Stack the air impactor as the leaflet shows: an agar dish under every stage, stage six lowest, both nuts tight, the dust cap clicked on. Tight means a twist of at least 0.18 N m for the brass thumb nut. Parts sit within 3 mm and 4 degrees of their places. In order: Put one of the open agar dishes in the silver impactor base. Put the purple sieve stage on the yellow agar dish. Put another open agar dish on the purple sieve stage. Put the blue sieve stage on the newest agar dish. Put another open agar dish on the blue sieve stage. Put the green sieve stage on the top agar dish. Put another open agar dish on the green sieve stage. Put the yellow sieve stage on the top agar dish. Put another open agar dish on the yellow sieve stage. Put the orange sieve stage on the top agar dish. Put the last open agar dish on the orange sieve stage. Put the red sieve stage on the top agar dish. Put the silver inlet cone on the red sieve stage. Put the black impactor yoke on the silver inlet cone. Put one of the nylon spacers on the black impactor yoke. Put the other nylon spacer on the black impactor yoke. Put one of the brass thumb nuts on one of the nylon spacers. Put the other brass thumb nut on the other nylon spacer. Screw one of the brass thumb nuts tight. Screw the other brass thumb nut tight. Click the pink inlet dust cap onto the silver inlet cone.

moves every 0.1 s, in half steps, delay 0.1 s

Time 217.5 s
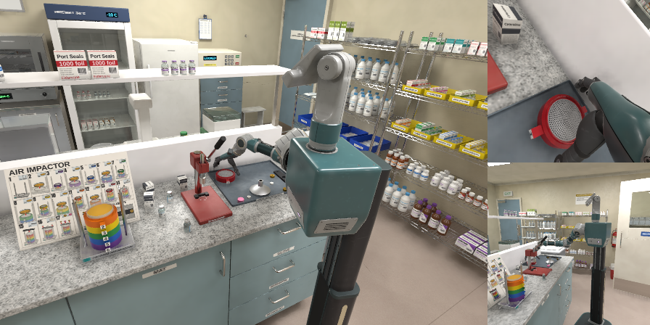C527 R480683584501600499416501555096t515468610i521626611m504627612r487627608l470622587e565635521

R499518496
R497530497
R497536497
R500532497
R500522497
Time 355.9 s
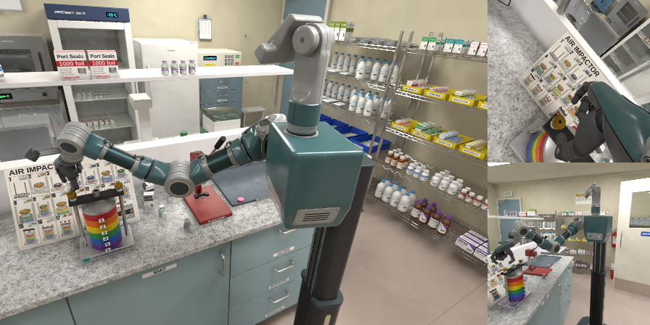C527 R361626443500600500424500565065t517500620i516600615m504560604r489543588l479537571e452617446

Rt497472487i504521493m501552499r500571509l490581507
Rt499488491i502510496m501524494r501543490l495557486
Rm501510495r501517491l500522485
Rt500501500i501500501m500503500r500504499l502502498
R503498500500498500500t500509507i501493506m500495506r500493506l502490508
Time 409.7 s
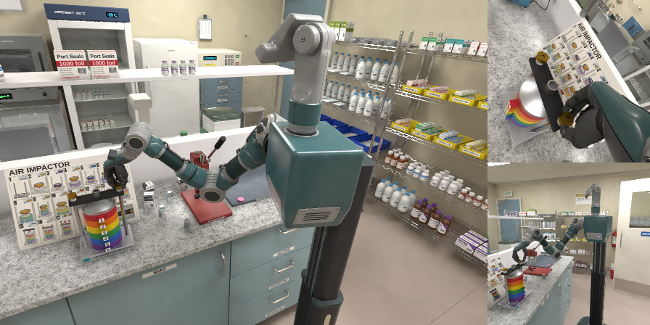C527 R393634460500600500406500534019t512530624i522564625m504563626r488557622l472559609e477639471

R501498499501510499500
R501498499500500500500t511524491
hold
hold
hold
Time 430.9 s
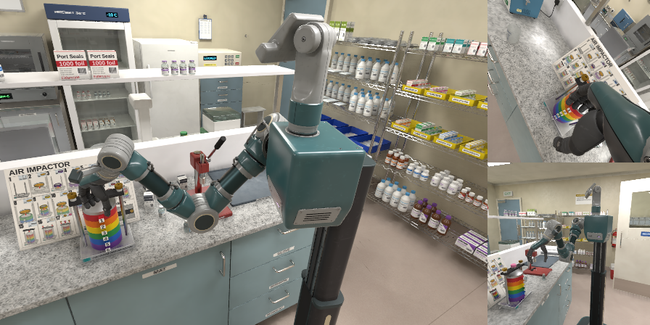C527 R398624414500600500412500547061t515509624i521584625m504584625r488585622l472587609e471636427

hold
hold
hold
hold
hold
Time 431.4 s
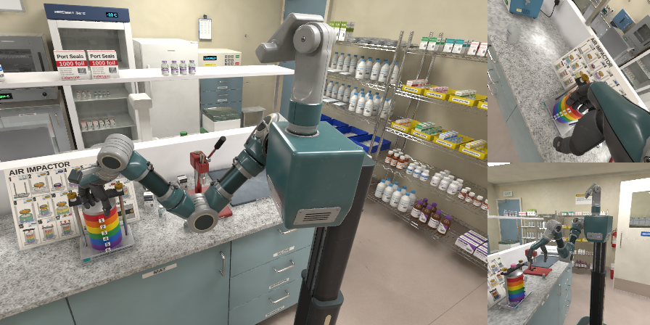C527 R398624413500600500412500547061t515509624i521584625m504584625r488585622l472587609e471636427

hold
hold
hold
hold
hold
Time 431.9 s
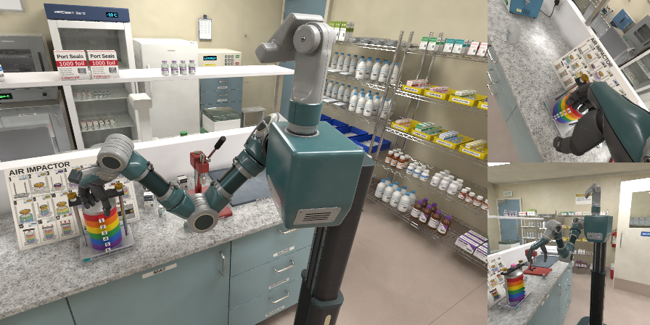C527 R398624413500600500412500547061t515509624i521584625m504584625r488585622l472587609e471636427

done
